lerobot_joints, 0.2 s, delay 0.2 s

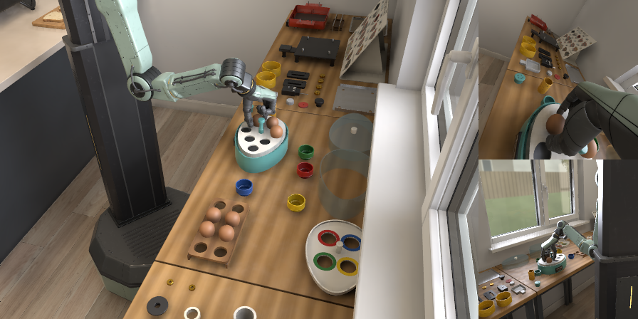R joints -32 5 110 34 -96 -56, 380 330 97, 0 0 -100, -13 99 0, 29, tips 19 23 149, 20 90 150, 8 52 88, -13 48 78. Torso joints 728. Base. Camera 1420 -423 957, -65 42 -63, 55 83 -1
{"j1.pos": -32.1, "j2.pos": 4.5, "j3.pos": 110.0, "j4.pos": 33.5, "j5.pos": -96.0, "j6.pos": -56.3, "grip.pos": 25, "thumb_x.pos": 19.1, "thumb_y.pos": 22.8, "thumb_z.pos": 148.9, "index_x.pos": 19.7, "index_y.pos": 89.5, "index_z.pos": 149.9, "middle_x.pos": 7.6, "middle_y.pos": 51.8, "middle_z.pos": 88.0, "ring_x.pos": -13.3, "ring_y.pos": 48.3, "ring_z.pos": 78.5, "t1.pos": 727.8, "forward.pos": 0.0, "left.pos": 0.0, "turn_left.pos": 0.0}

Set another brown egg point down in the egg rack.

{"j1.pos": -31.7, "j2.pos": 6.4, "j3.pos": 114.3, "j4.pos": 34.2, "j5.pos": -101.2, "j6.pos": -53.1, "grip.pos": 28, "thumb_x.pos": 20.1, "thumb_y.pos": 20.8, "thumb_z.pos": 148.9, "index_x.pos": 19.7, "index_y.pos": 91.7, "index_z.pos": 149.9, "middle_x.pos": 7.4, "middle_y.pos": 52.0, "middle_z.pos": 88.8, "ring_x.pos": -13.3, "ring_y.pos": 48.3, "ring_z.pos": 79.8, "t1.pos": 727.8, "forward.pos": 0.2, "left.pos": 0.0, "turn_left.pos": 0.0}
